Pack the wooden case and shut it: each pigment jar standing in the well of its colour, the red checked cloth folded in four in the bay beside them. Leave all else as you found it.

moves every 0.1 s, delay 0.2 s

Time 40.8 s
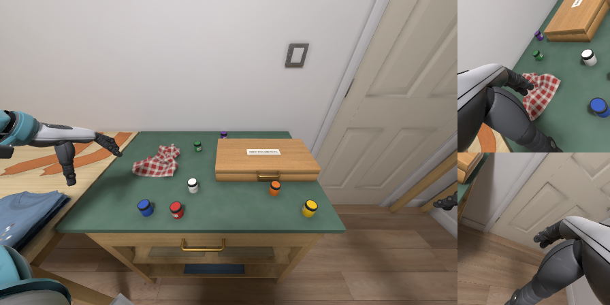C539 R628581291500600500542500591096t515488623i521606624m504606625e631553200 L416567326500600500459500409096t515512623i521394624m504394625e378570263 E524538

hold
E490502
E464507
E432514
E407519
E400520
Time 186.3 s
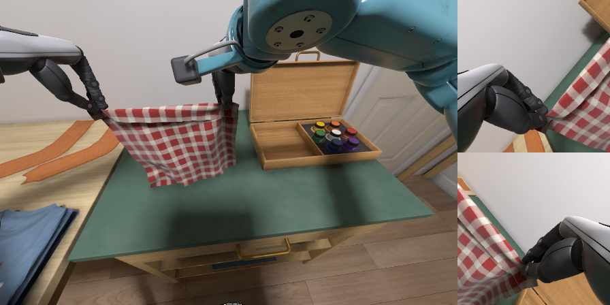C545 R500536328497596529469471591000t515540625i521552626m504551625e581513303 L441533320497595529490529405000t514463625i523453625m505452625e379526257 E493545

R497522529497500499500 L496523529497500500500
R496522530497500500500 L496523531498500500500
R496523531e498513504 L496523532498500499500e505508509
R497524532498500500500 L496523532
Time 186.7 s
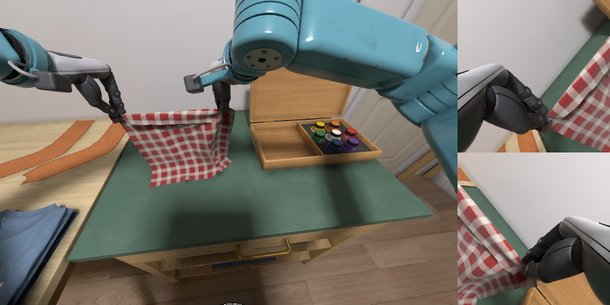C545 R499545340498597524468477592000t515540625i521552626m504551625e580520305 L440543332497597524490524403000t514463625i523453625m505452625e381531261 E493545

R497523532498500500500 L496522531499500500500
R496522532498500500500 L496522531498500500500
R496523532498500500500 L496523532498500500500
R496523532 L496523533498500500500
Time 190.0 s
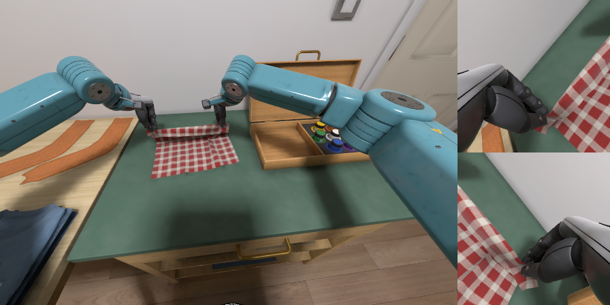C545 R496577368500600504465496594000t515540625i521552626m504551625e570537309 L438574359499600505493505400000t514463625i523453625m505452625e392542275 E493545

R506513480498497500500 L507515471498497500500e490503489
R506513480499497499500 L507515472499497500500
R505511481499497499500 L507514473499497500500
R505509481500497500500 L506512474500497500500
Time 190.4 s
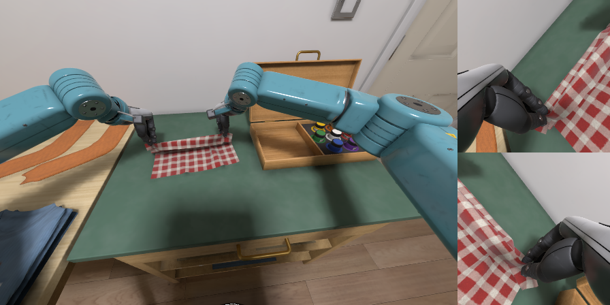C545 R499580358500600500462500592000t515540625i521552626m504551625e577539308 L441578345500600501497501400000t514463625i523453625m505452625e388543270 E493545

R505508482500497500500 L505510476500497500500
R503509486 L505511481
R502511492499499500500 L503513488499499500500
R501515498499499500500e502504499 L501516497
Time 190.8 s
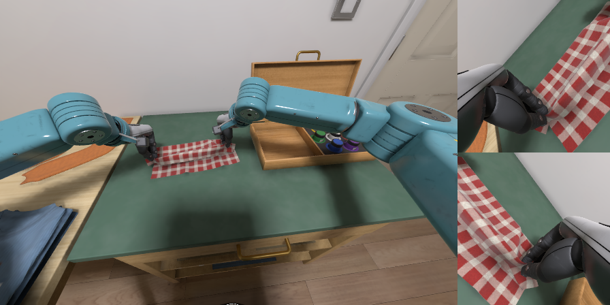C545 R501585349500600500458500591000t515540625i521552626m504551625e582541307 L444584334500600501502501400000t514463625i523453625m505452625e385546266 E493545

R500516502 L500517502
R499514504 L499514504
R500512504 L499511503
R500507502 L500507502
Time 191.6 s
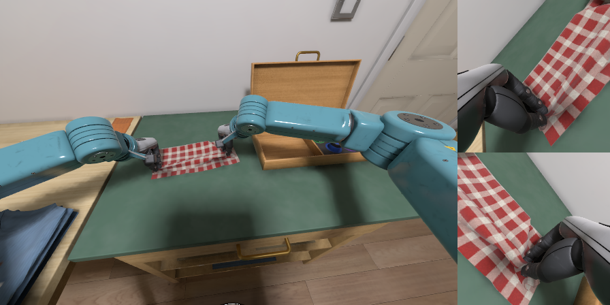C545 R501593349500600499456501590000t515540625i521552626m504551625e583545306 L444593333500600500503500400000t514463625i523453624m505452625e385550266 E493545

hold
R502503498t502515495i499490496m500496498 L500501498t502486495i497507497m500502498
R503503496t501509497i499494498m500498499 L500501495t502490498i497502499m500500499
R503503495t501498499i500505500m500506500 L500502494t501500499i498492501m499491500
R504503495t501500499i500501499m500502500 L500501494t502498500i499491502m500495500
R504502495t501494500i500508500m500508500 L500501494t502503499i499487500m500490500
R503502494t500495500i500503499m500503500 L500501494t502500499i500488500m500495500
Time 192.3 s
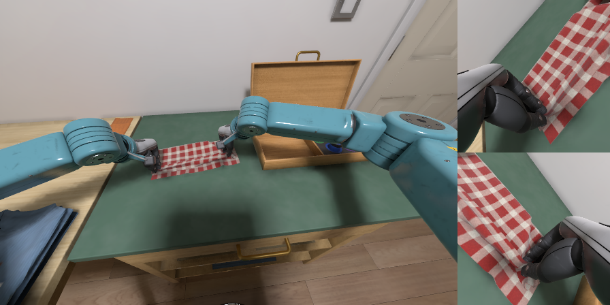C545 R502593348500600500456500590000t515540625i521553626m504553625e584545306 L444593331500600500503500400000t513463625i521451625m504449625e384550265 E493545

R502502494t500489500i500508499m500507500 L500501494t501506500i500486497m500491500
R502501495t500482500i500513498m500510500 L500501495t500510500i500482496m500486500
R502501497t500475500i500517499m500517500 Lt500515501i499478496m500480500
R501500499t500478499i500510500m500517499 L500499499i500491501m500482499
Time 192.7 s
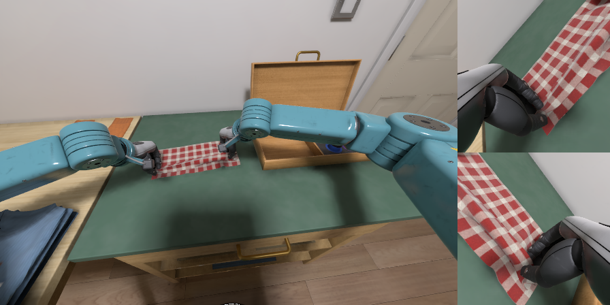C545 R503593345500600499456501590007t515537623i521559625m504559625e585546305 L444593328500600500503500400010t516465624i521438625m504440625e383550264 E493545

R500493500t500484499i500504501m500510500 L500493500t500507500i500501503m500487499
R500484500 L499485500e498489501
R499475500500499500500t500504501i500500501m500499501 L498477500m500504501
R498472500500497500500t500510501i500499500m500498500 L496472500m500508501
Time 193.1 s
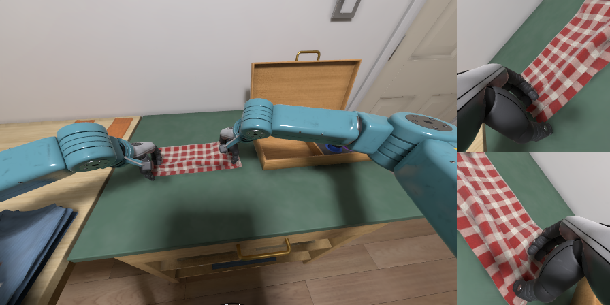C545 R504592345500600499456501590048t516512623i521574625m504577624e586545305 L444592328500600500503500400043t515479625i521422624m504419624e383550263 E493545

R495473500500493500500t500506501i500503500m500502500e499484501 L489470501500502500500m500508501
R493477501500488500500t500495501i500511500m500509500e498486501 L479469502500503500500m500505501
R491481502500484500500t500487500i500515500m500513500e497491501 L469470503500504500500
R489484502500482501500t500488500i500512500m500511500e496494501 L463470503500505500500
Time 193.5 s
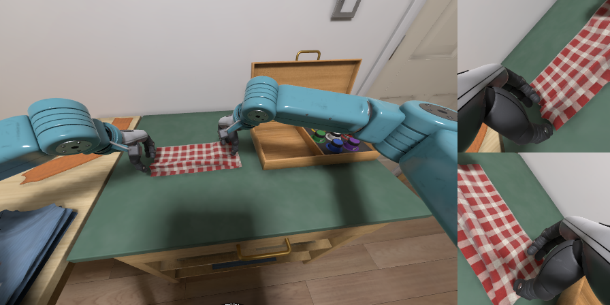C545 R502581344500600499452501588043t516517624i521574625m504576625e586539306 L442581328500600500502500400039t515480624i521426625m504424625e382544263 E493545

R488485502500481501500 L460470503500506500500
R488485502500481500500 L459470503500506500500
R488485502500481500500 L460471503500505500500
R489485501500482501500 L462472503500505500500
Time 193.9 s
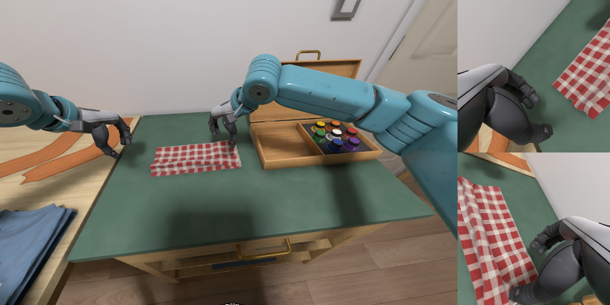C545 R498574345500600499431501572070t515505624i521589625m504590625e584536306 L427568329500600500495500400038t515480624i521426625m504427626e376539254 E493545

R491488501500485500500 L468476502500505500500
R493491501500489500500 L476482502
R496495501500494500500 L486491501500501500500
L496497500
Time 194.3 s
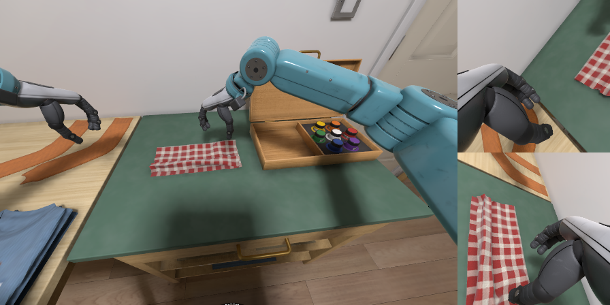C545 R494567346500600499415500552071t515504624i521590625m504590625e580535307 L411556330500600500487500401038t515480624i521426625m504427626e373536248 E493545

L500500500
hold
hold
hold
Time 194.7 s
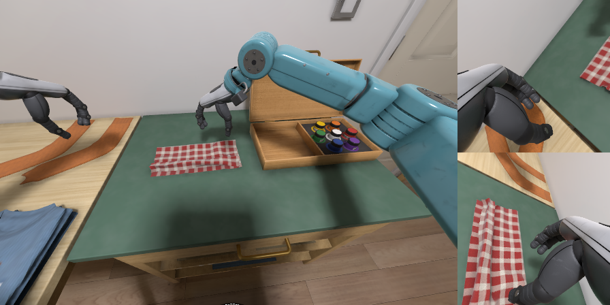C545 R492566346500600499412500548071t515504624i521590625m504590625e578535308 L408553330500600500486500401038t515480624i521426625m504427626e373535248 E493545

R496503499500495500500
R491505499500490500500
R486507499500486500500
R483508499500483500500
R482508498500481500500
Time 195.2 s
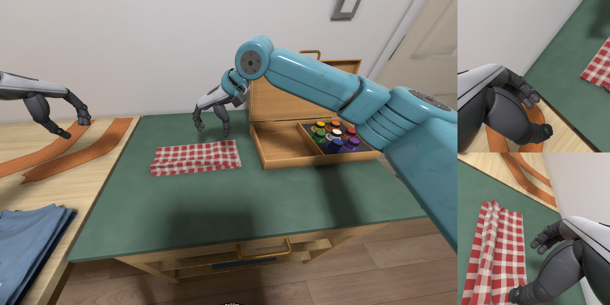C545 R490568346500600499408500539071t515504624i521590625m504590625e576536308 L408553330500600500486500401038t515480624i521426625m504427626e373535248 E493545

R482509498500481501500
R481509498500481501500
R482510498500481500500
R483513498500483500500
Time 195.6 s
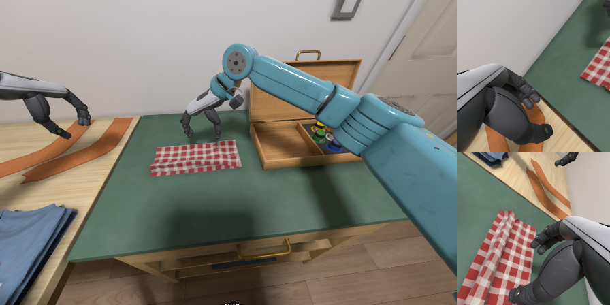C545 R482571345500600499401500512071t515504624i521590625m504590625e567539309 L408553330500600500486500401038t515480624i521426625m504427626e373535248 E493545

R486517499500486500500
R491521499501490500500
R495521500501495500500e494507499
R498513500500498500500
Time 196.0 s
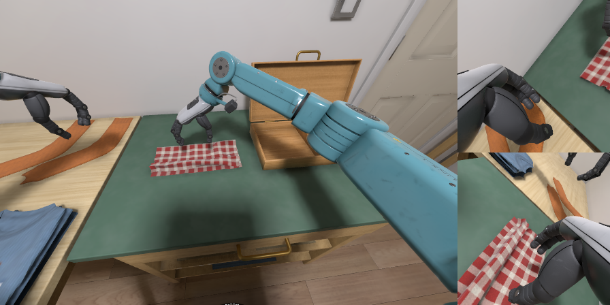C545 R476577344500600499401500489071t515504624i521590625m504590625e556542309 L408553330500600500486500401038t515480624i521426625m504427626e373535248 E493545

R500505500
hold
hold
R500506500
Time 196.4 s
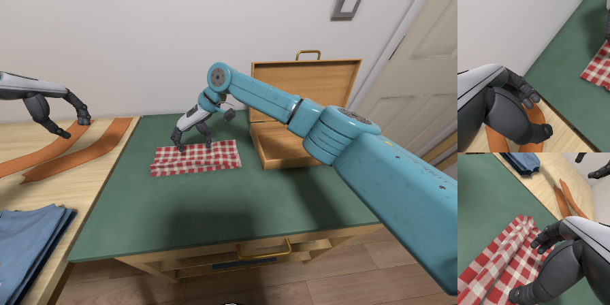C545 R475582344500600499401500485071t515504624i521590625m504590625e554544308 L408553330500600500486500401038t515480624i521426625m504427626e373535248 E493545

R500512500
R500518500
R500521500
R500520500
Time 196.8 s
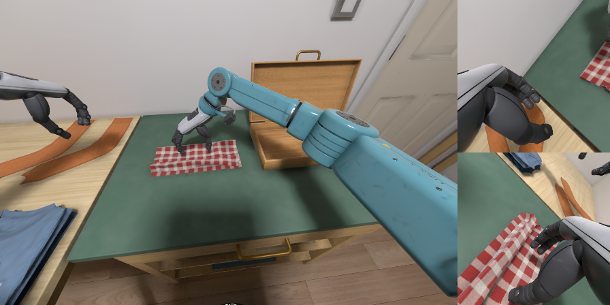C545 R475586344500600499401500486071t515504624i521590625m504590625e554545308 L408553330500600500486500401038t515480624i521426625m504427626e373535248 E493545

R500515500
R499508500
R500503500
hold
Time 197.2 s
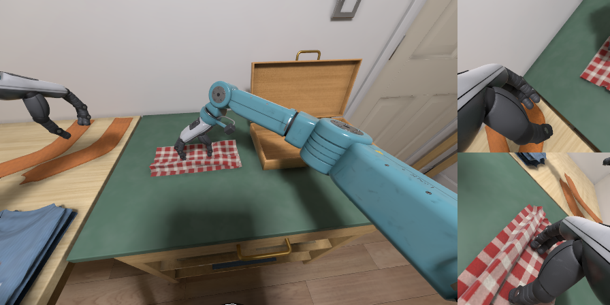C545 R475593344500600499401500486071t515504624i521590625m504590625e554550308 L408553330500600500486500401038t515480624i521426625m504427626e373535248 E493545

hold
R500502500
R500503500
hold
Rm500501501
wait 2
Rt500507500i500494500m500495500
hold
Rm500495500
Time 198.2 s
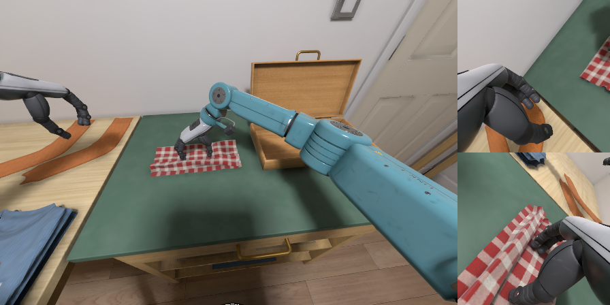C545 R475593345499600499401499486072t515503624i521590625m504590625e554550308 L408553330500600500486500401038t515480624i521426625m504427626e373535248 E493545

Rt500506500i500495500m500495500
Rt500506500i500495500m500495500
Rt500506500i500495500
Ri500495500m500495500
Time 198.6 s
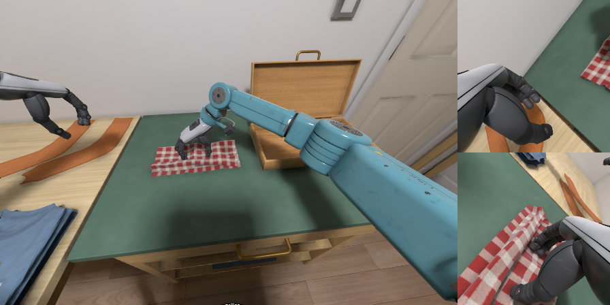C545 R475593345500600499401499486061t515508624i521584625m504586625e554550308 L408553330500600500486500401038t515480624i521426625m504427626e373535248 E493545

Rt500505500i500495500
Ri500495500m500496500
Rt500505500i500495500m500496500
Rt500505500i500495500m500496500
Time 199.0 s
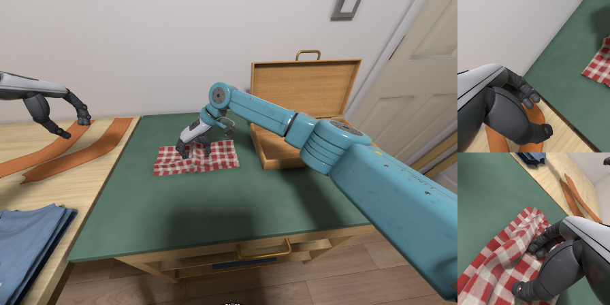C545 R475593345500600499401500486052t515513624i521578625m504580625e554550308 L408553330500600500486500401038t515480624i521426625m504427626e373535248 E493545

Ri500495500m500496500
Rt500504500i500495500m500496500
Rt500504500i500495500m500496501
Rt500504500i500495500m500496501
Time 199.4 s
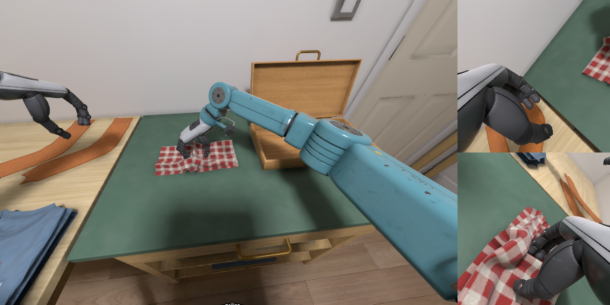C545 R475593345500600499401500486043t515516624i521574625m504575625e554550308 L408553330500600500486500401038t515480624i521426625m504427626e373535248 E493545

Rt500504500i500495500m500496500
Rt500504500i500495500m500495500
Rt500504500i500494500m500495500
Rt500505500i500494500m500495500
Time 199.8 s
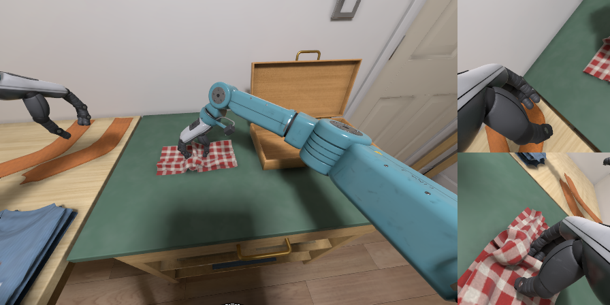C545 R475593345500600499401500486035t515519624i521569626m504571625e554550308 L408553330500600500486500401038t515480624i521426625m504427626e373535248 E493545

Rt500505500i500494500m500495500
Rt500505500i500494500m500495500
Rt500505500i500494500m500495500
Rt500505500i500493499m500495500
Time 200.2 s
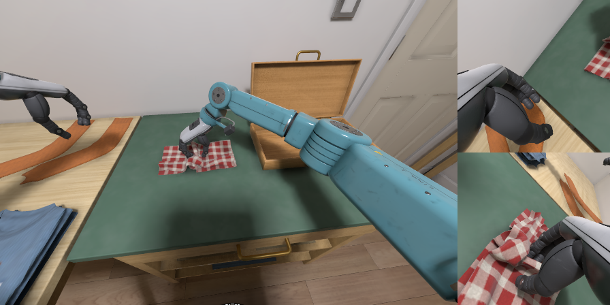C545 R475593345500600499401500486026t515523624i521562626m504564625e554550308 L408553330500600500486500401038t515480624i521426625m504427626e373535248 E493545

Rt500506500i500493499m500495500
Rt500506500i500493500m500495500
Rt500507500m500495500
Rt500507500i500493499m500495500
